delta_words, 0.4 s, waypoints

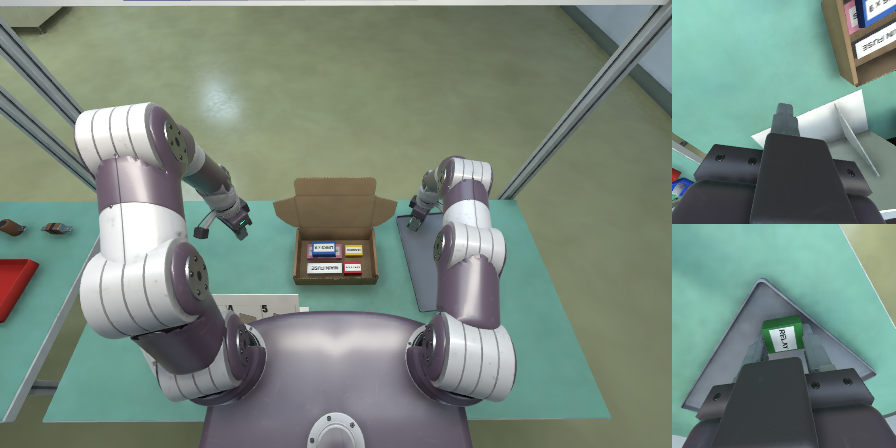R 298 854 539, 0 100 0, 57 0 82, 49. L -269 678 386, -1 100 -2, 77 -1 -63, 0. Base. Head 0 58. Camera 880, 0 85 53, 100 0 0

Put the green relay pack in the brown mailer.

R up 38 near 2 tipaway 0 close 6 L right 0 B500500500 E500499
